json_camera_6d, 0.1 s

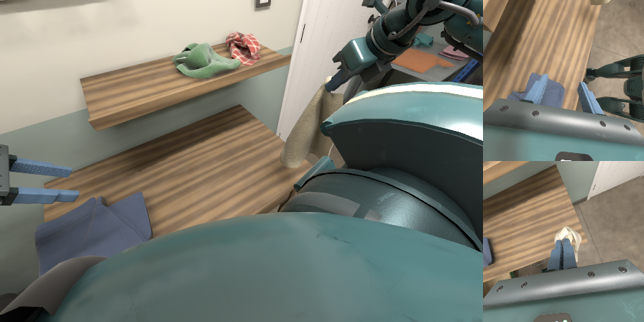R 220 -182 431, -20 19 96, 91 -33 26, 3. L -329 42 334, 44 22 87, 64 60 -48, 58. Base. Head -43 52. Camera 1393, 0 -62 -78
{"right": {"position": [0.220, -0.182, 0.431], "rotation": [-0.367, -0.924, 0.103, 0.908, -0.332, 0.257], "gripper": 0.003}, "left": {"position": [-0.329, 0.042, 0.334], "rotation": [0.626, -0.770, -0.123, 0.642, 0.599, -0.479], "gripper": 0.058}, "base": [0.000, 0.000, 0.000], "head": [-0.751, 0.899]}

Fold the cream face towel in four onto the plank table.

{"right": {"position": [0.220, -0.182, 0.431], "rotation": [-0.365, -0.925, 0.104, 0.909, -0.329, 0.256], "gripper": 0.002}, "left": {"position": [-0.329, 0.042, 0.334], "rotation": [0.626, -0.770, -0.123, 0.642, 0.599, -0.479], "gripper": 0.058}, "base": [0.000, 0.000, 0.000], "head": [-0.750, 0.899]}
